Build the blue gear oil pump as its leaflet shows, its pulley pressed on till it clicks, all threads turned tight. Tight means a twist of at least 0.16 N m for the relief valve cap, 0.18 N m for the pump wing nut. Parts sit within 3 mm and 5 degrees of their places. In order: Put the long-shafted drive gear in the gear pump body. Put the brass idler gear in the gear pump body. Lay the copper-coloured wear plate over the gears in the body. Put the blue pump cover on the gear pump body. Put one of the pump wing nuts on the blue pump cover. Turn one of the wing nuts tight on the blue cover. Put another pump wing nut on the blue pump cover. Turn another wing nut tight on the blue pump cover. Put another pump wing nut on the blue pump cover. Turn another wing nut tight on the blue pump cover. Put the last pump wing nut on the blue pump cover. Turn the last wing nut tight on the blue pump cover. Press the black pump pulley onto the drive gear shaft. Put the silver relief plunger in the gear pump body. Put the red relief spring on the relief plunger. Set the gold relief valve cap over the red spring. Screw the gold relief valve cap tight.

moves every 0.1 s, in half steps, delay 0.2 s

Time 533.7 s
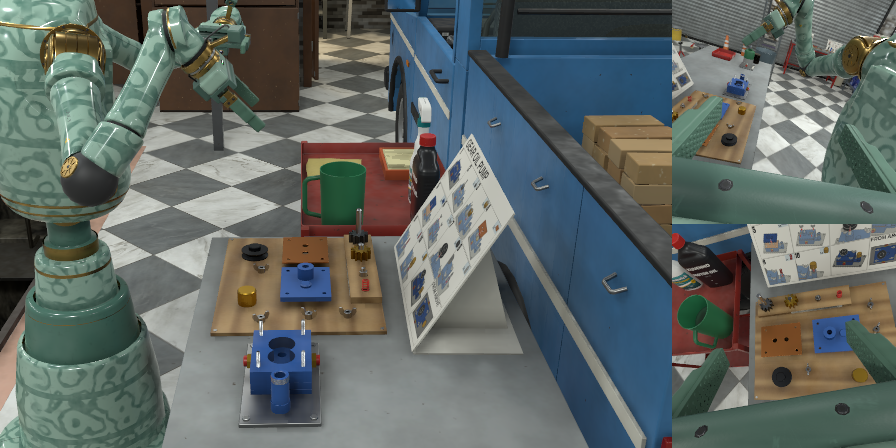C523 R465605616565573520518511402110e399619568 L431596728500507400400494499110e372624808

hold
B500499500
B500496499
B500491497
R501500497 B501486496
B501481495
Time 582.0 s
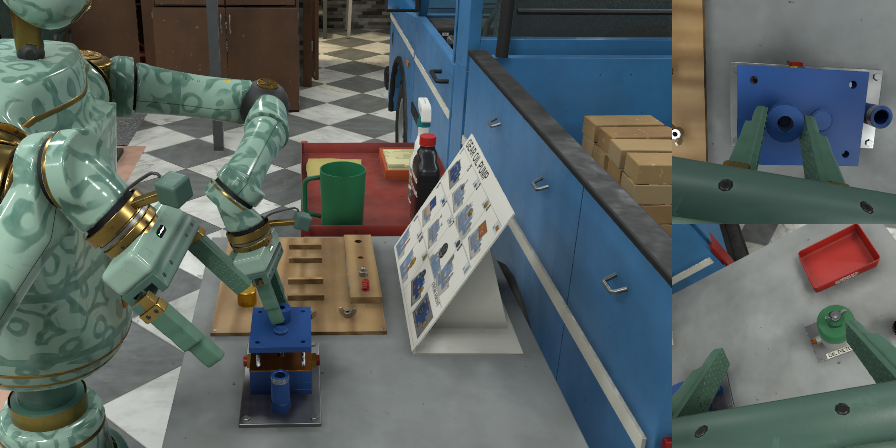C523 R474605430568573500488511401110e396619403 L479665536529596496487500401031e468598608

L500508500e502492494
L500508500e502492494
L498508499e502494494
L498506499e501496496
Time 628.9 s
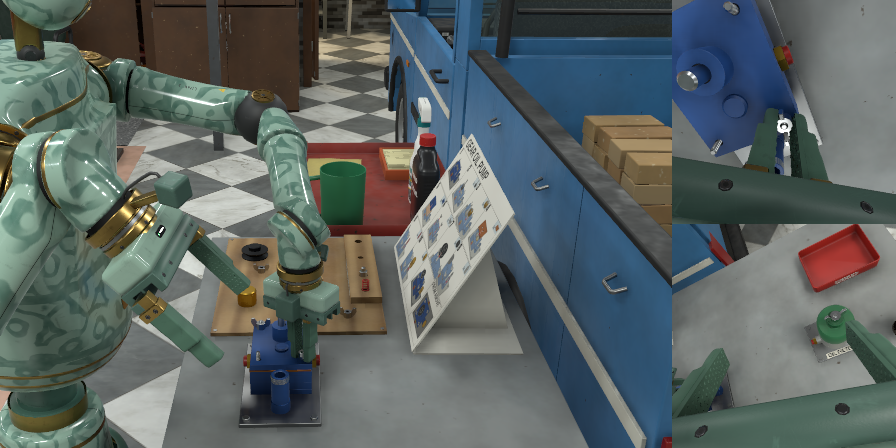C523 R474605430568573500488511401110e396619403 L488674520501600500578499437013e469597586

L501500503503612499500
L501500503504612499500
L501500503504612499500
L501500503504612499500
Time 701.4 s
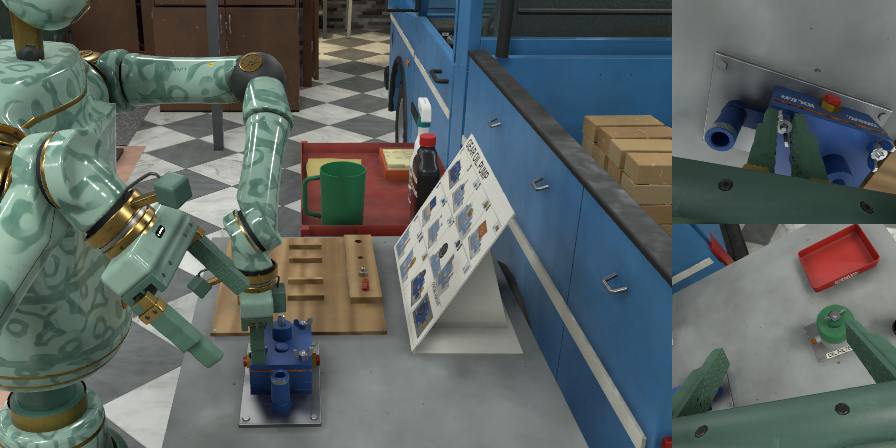C523 R473605430568573500488511401110e396619403 L470675519499600499492501600013e469580580

L503500505503552499500
L503500505503550499500
L503500505503538499500
L503500505503524499500
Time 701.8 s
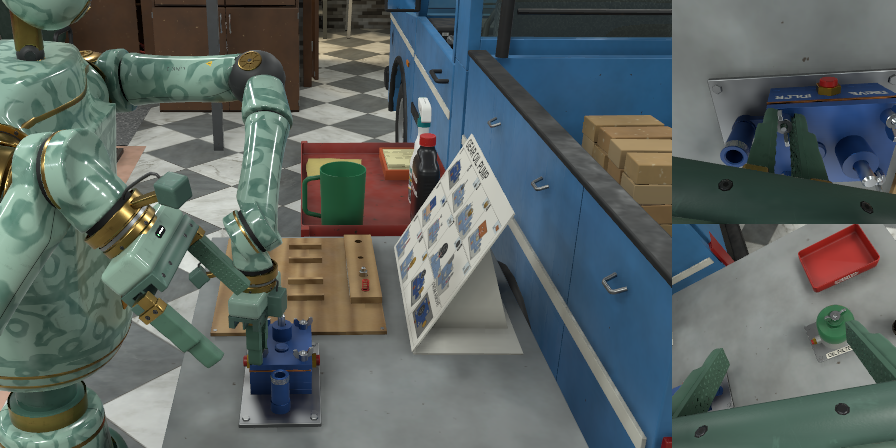C523 R473605430568573500488511401110e396619403 L470675519499600499529501596013e468579579

L503500505503520499500
L499500502500500500500
hold
hold
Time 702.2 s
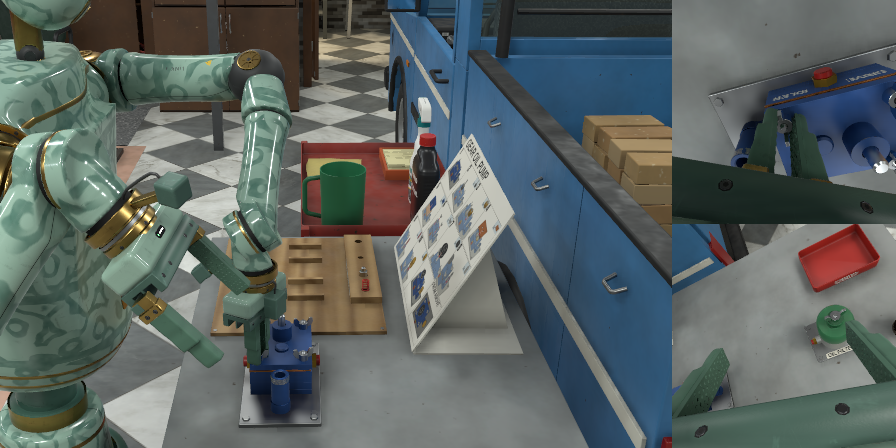C523 R473605430568573500488511401110e396619403 L470675519499600500544501590013e468578578

hold
hold
L499500502500498500515
hold
L500500500
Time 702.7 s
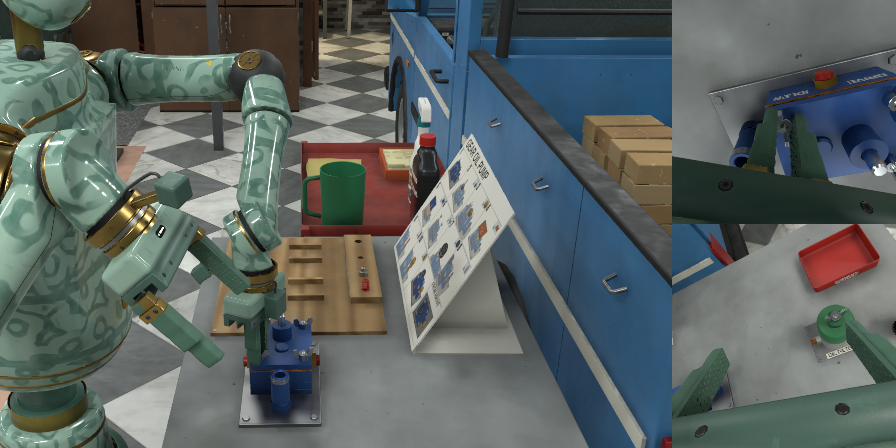C523 R474605430568573500488511401110e396619403 L470675519499600499541501591014e468578579

hold
hold
L500486500
L498468499
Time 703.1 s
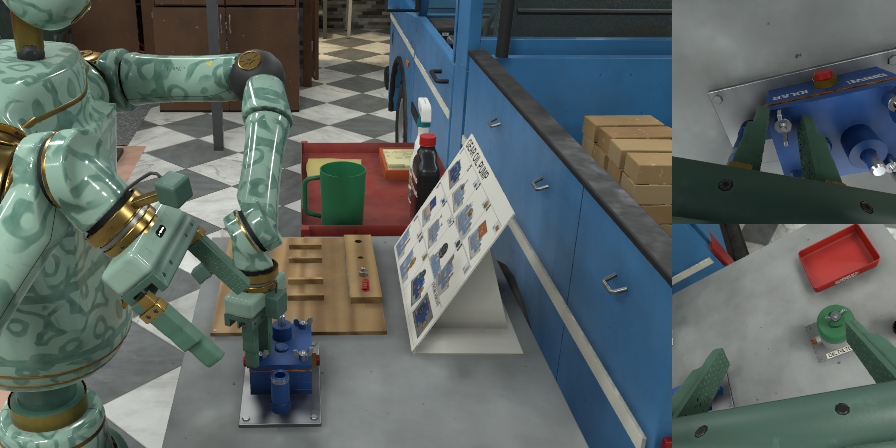C523 R474605430568573500488511401110e396619403 L470675520499600499541501591028e468578579

L499442504497486497503
L499416510494466494506
L497412541487442489500
L496426578482422486505
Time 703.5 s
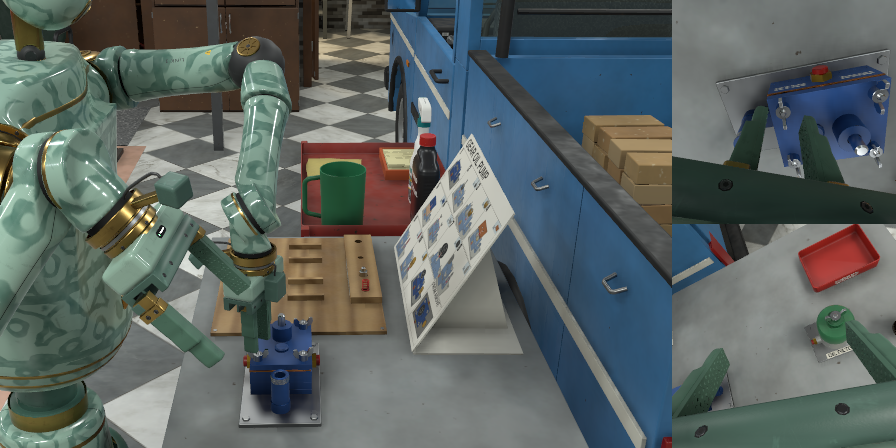C523 R474605430568573500488511401110e396619403 L470666520501600498534502594034e468573581

L491452611479410487500
L488478627478406489504
L486496634485406499500
L483502637494406513505
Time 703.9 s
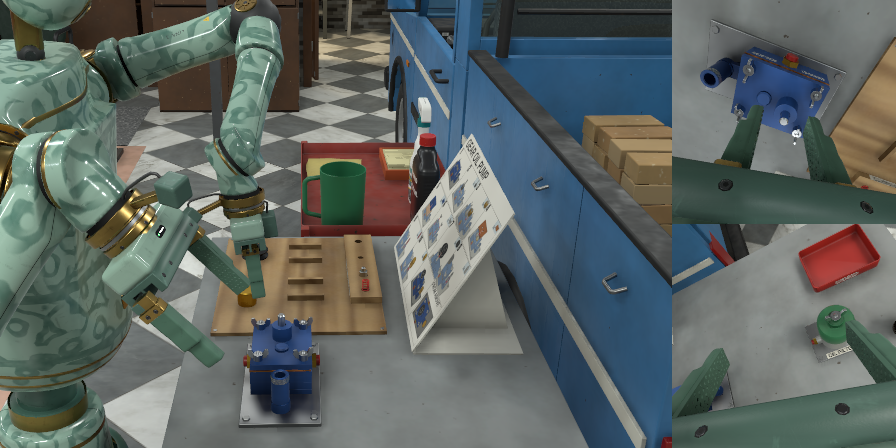C523 R474605430568573500488511401110e396619403 L469652538514598489478514597043e466560601

L480502641503406524500
L476502639507406530504
L476502639505406525500
L479502636501406515504e414544623
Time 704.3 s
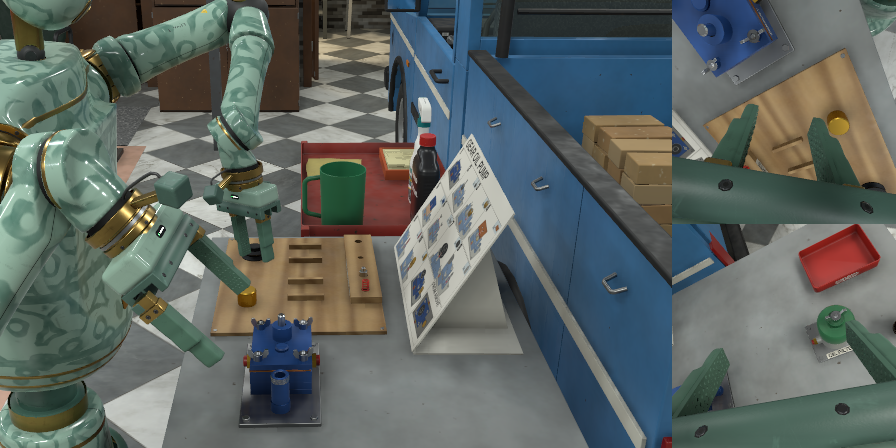C523 R474605430568573500488511401110e396619403 L466652567510599496420510560052e458560628

L481500637501404509500e390566633
L480502639501404504504e371576618
L481502637502406501500e362566594
L482502635502406501500e360558568
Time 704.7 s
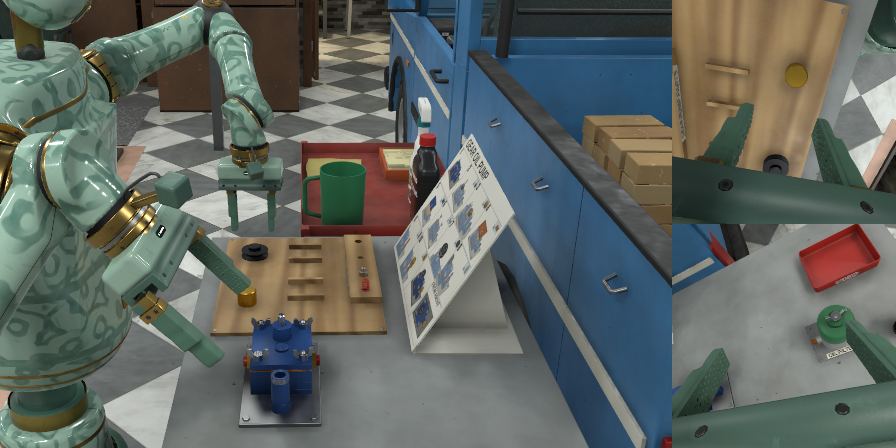C523 R474605430568573500488511401110e396619403 L462652595500600499400500494060e440569655

L483504635503406497500
L483510635504406493500
L487538620505406491500
L489574593506406489500
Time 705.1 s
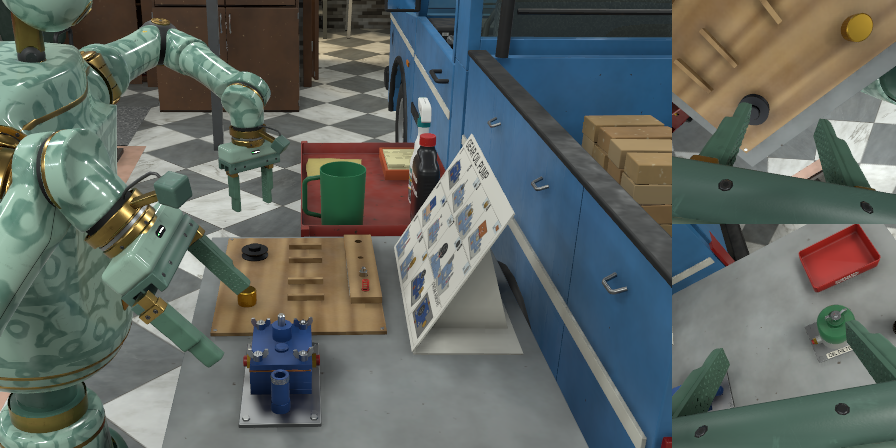C523 R473605430568573500488511401110e396619403 L459652624502600500427501432060e410583671

L494592559502406494500
L495590523496406501500
L496574505492418506500
L496554501491440508500
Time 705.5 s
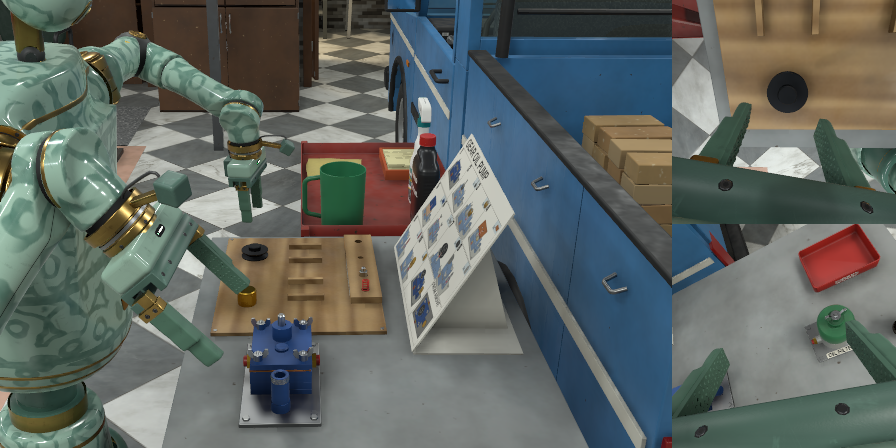C523 R473605430568573500488511401110e396619403 L458667640505600503487504401060e396589673

L496530501494464504500
hold
hold
hold
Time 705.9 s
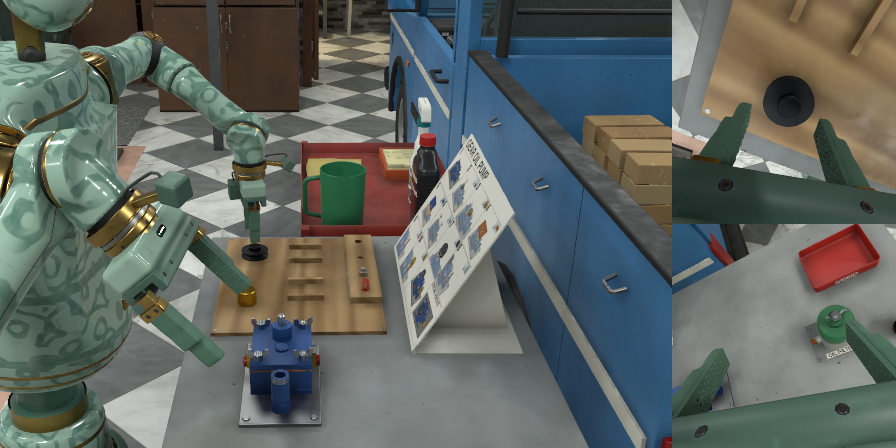C523 R474605430568573500488511401110e397619403 L457677640500600500526500403060e402589673

hold
L503508497500500500486
L504518495500500500480
L503526497
L503528499
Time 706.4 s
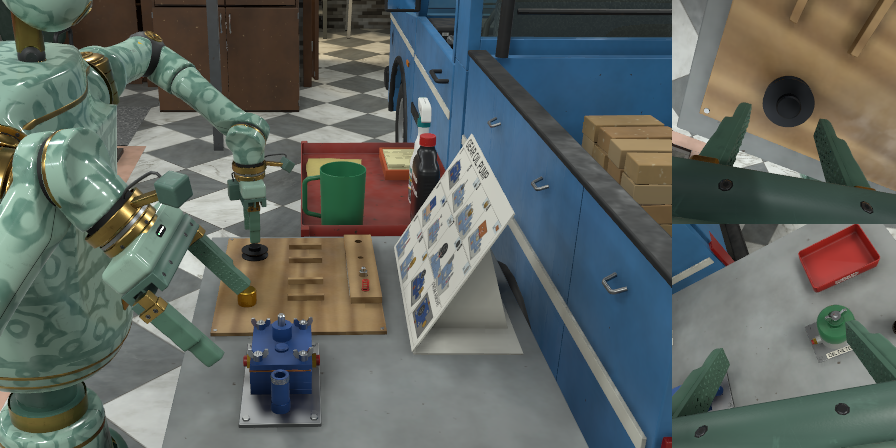C523 R473605430568573500488511401110e397619403 L457678640500600500526500403060e402589673

L501526498
L501518498500500500500
L500510500e505506497
Le498506499
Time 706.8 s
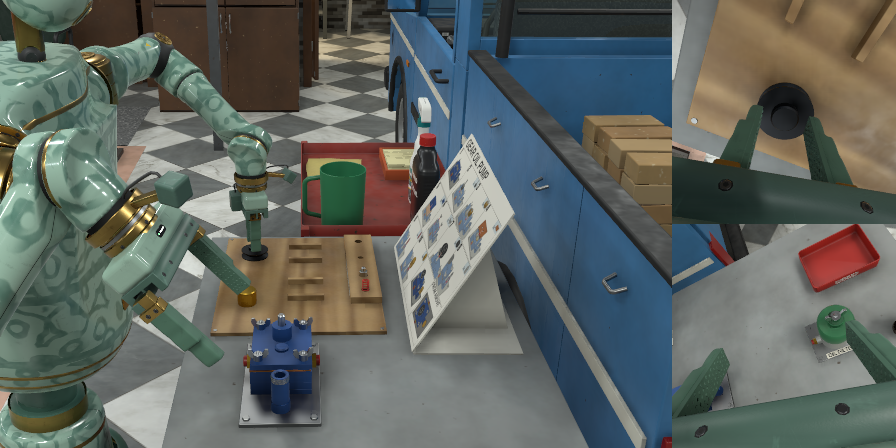C523 R474605430568573500488511401110e397619403 L458683639500600500526500403040e407590672

hold
hold
hold
L500500500500500500460
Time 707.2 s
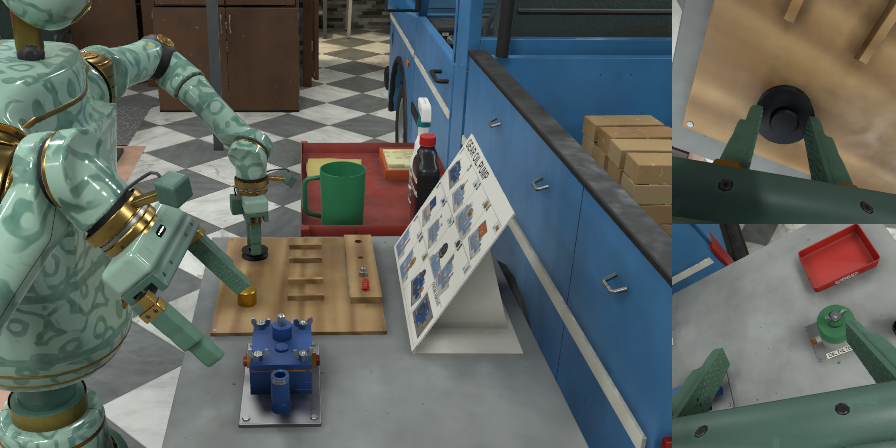C523 R473605430568573500488511401110e396619403 L458685639500600500526500403040e407591672

hold
hold
hold
hold
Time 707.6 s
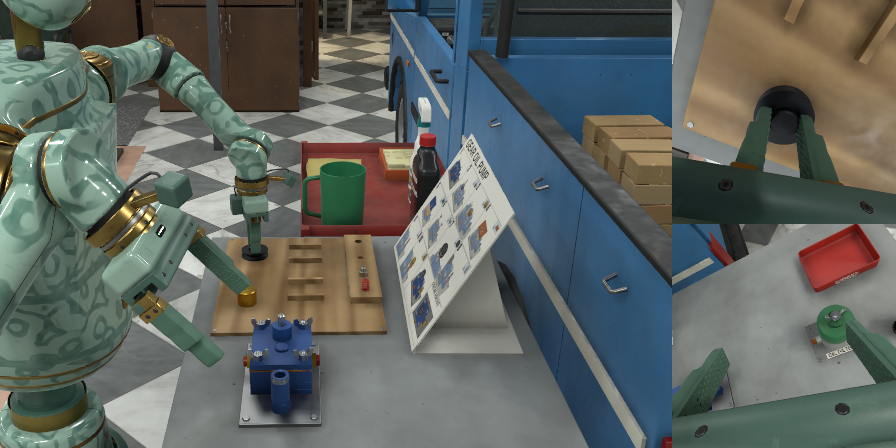C523 R473605430568573500488511401110e396619403 L458685640500600500526500403025e407591672

hold
L498482499
L500460500
L500432500503504497500
L503408499506510494500
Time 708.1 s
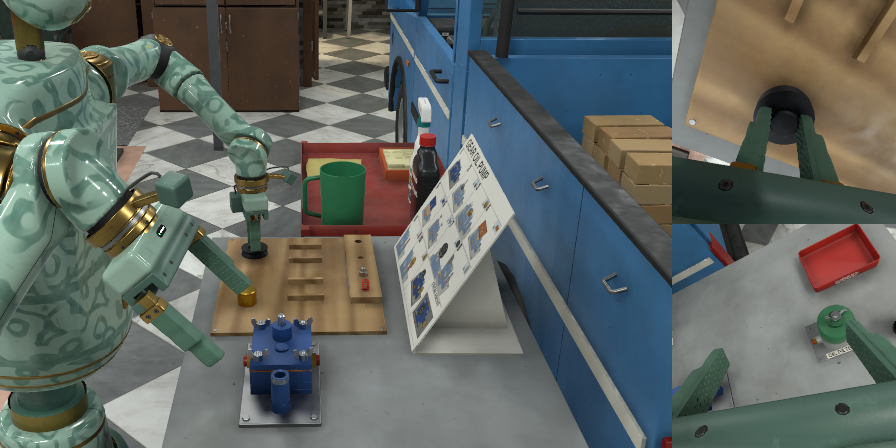C523 R474605430568573500488511401110e396619403 L458682640500600500526500403025e406590672

L504386495506516494500
L506378483503520497500
L511398447499522504500
L519426409497524510500
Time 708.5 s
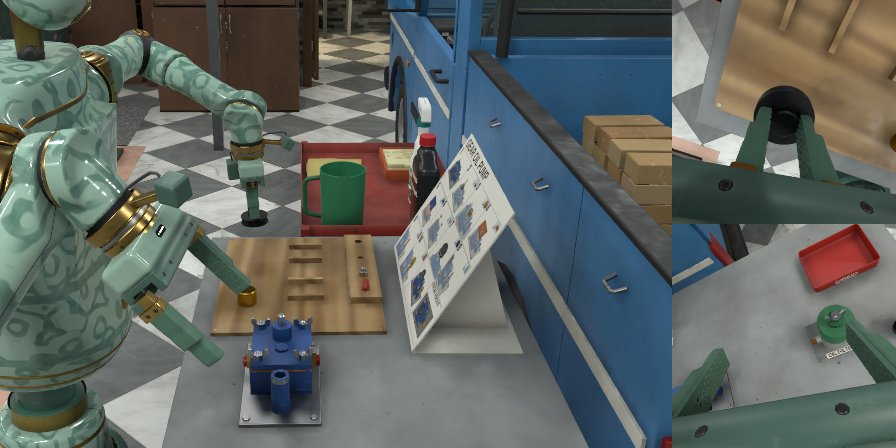C523 R473605430568573500488511401110e396619403 L458661639505600503517502402025e398588673

L525460384497524510500
L527486372496524505500e624474469
L524498367497524501500e631478452
L525500365498524499500e631482439
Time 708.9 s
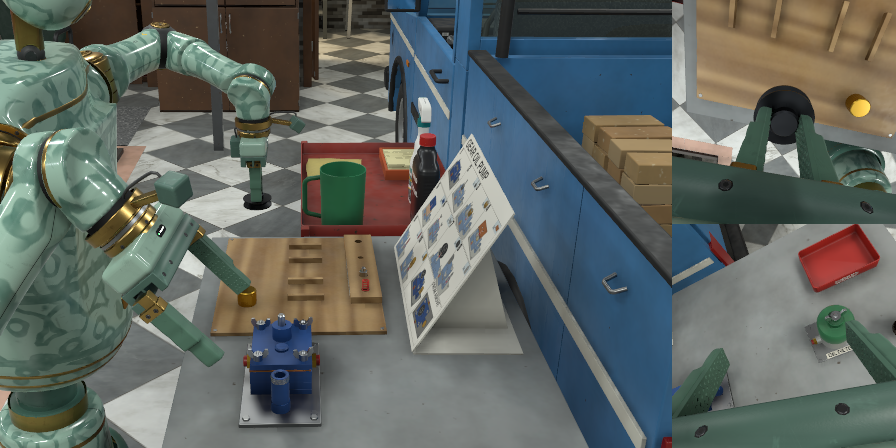C523 R474605430568573499488511401110e396619403 L462648619500600501500501400025e410585671

L527500366498522493500e621490430
L529500364496522486500e609496422
L532500363493524477500
L532500363490524472500
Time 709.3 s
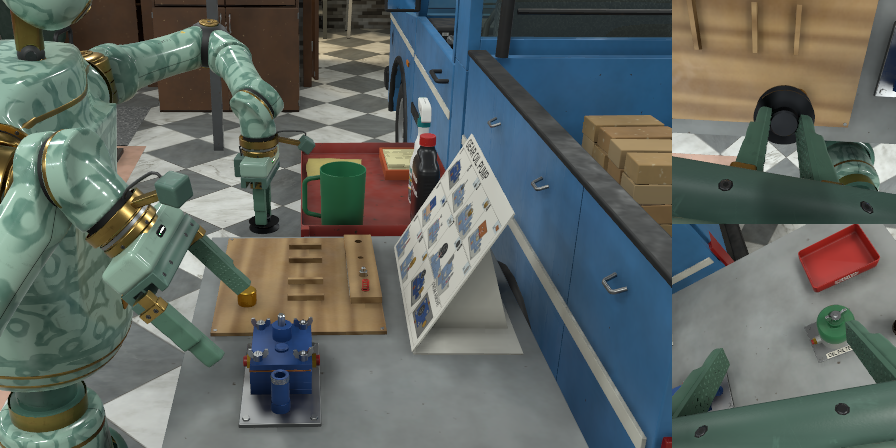C523 R474605430568573499488511401110e396619403 L468648592503600501484502401025e437581659

L530498362489524475500
L528498362490524484500
L527500366496526499500
L519504376505524512500
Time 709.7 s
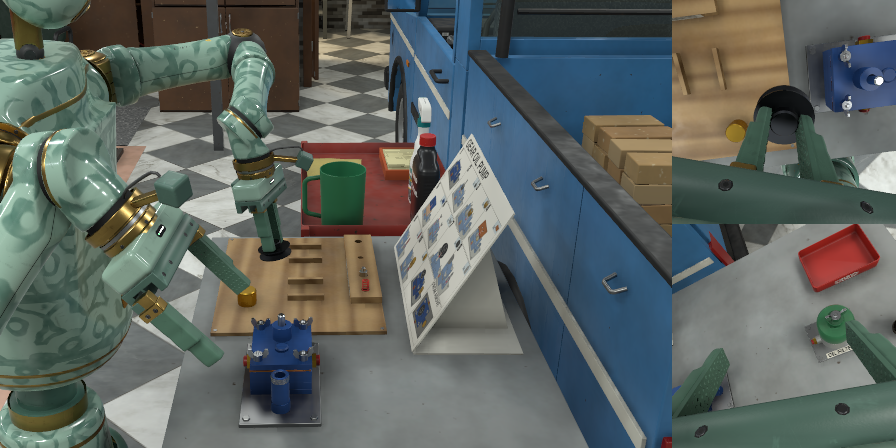C523 R473605430568573499488511401110e396619403 L474648563519598494467500406025e456582640

L514516399508524520500
L507530427512522521500
L503536459511518518500
L499534485508514513500
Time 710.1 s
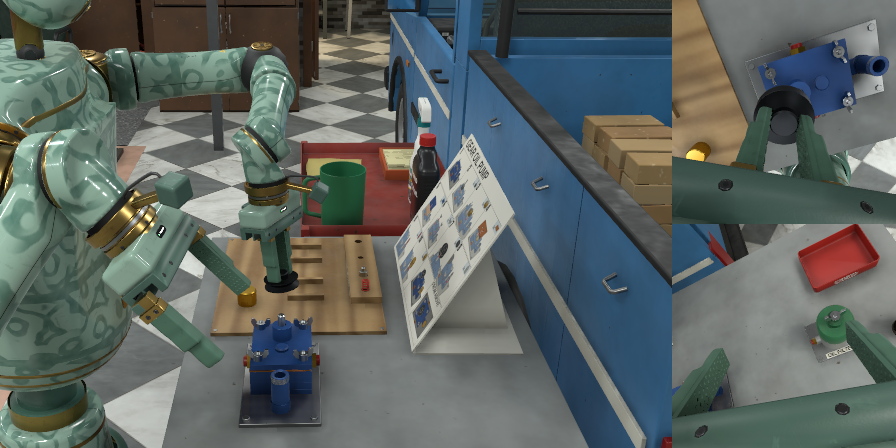C523 R474605430568573499488511401110e396618403 L479651540508600495451500413025e468583615

L497520497504508508500
hold
hold
L500500500
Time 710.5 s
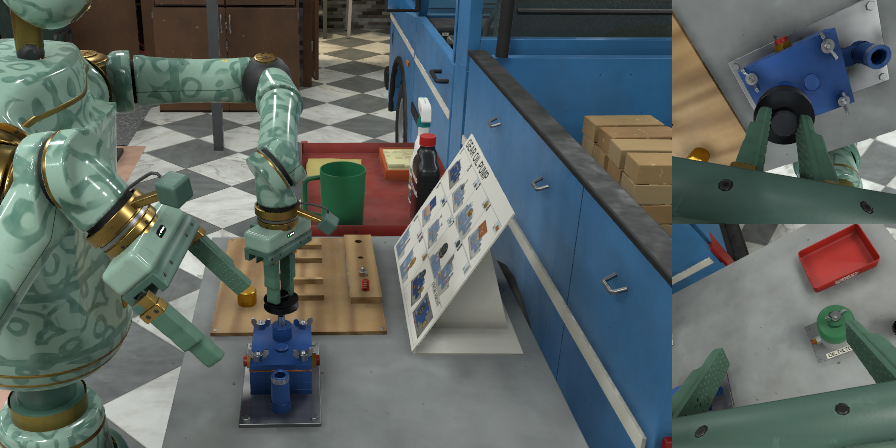C523 R474605430568573500488511401110e396619403 L478657536500600500444500417025e470586606

hold
L498504499
L496508499499500497500
L498510499
L500510500
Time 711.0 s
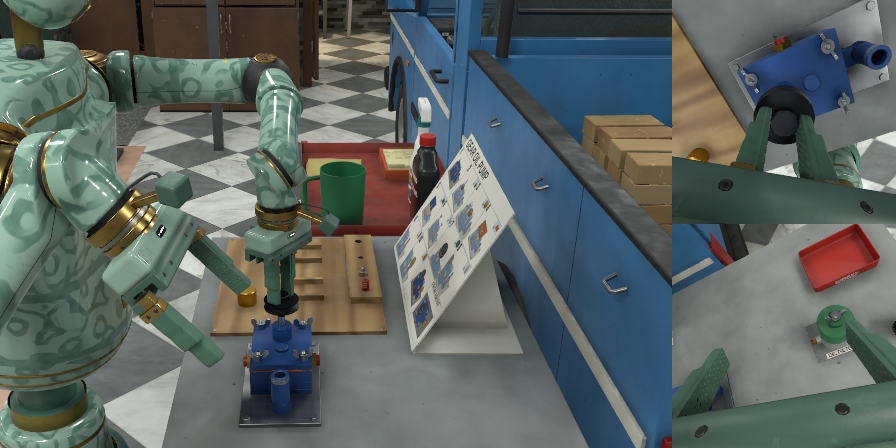C523 R474605430568573500488511401110e396619403 L478657536500600500444500417025e470586606

L500510500498500499500
L500508500
L500508500
L498508499
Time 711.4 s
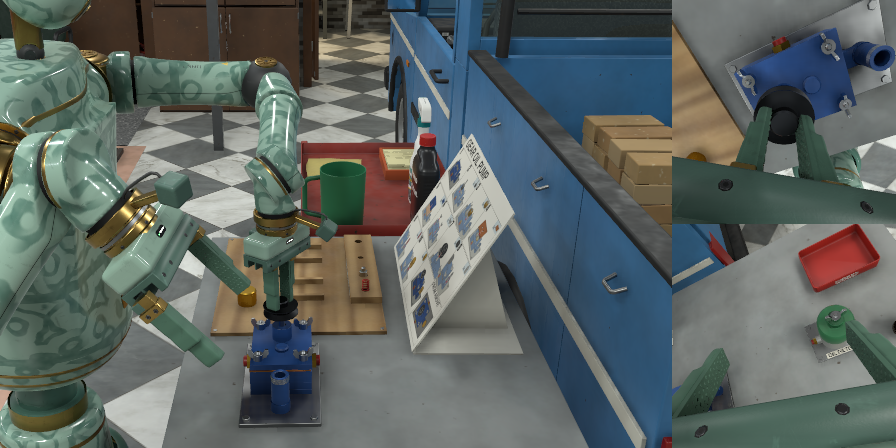C523 R474605430568573500488511401110e396619403 L478660536501600499444500417025e470588606

L498508499
L497508501
L497508501
L498508499
